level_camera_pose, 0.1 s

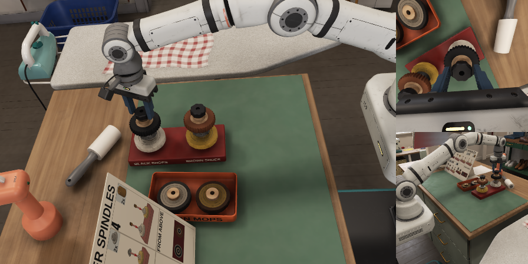R -228 726 701, 0 100 1, -91 -1 42, 47. Base. Camera 903, -8 76 65, 99 10 0
R443681425500600501409499542047 B500500500

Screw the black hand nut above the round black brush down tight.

R443681425499600500400499492047
